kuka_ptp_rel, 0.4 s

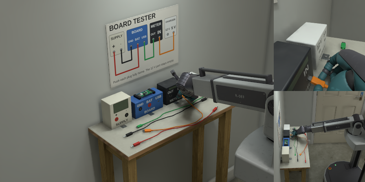R joints 10 74 115 -42 -46 120, 734 -209 22, 59 3 -81, -8 -99 -10, 0, tips 18 36 104, 20 58 104, 7 33 70, -8 29 64, -18 31 57. Torso joints 699. Base. Camera -550 1185 1041, 67 -58 -46, -67 -74 -4

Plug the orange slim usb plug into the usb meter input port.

PTP_REL {A1 -0.19, A2 0.36, A3 0.9, A4 0.15, A5 -0.39, A6 -0.15}
SET_thumb({thumb_x 0.7, thumb_y 1.9, thumb_z -1.5})
SET_index({index_x 0.7, index_y -1.4, index_z -2.0})
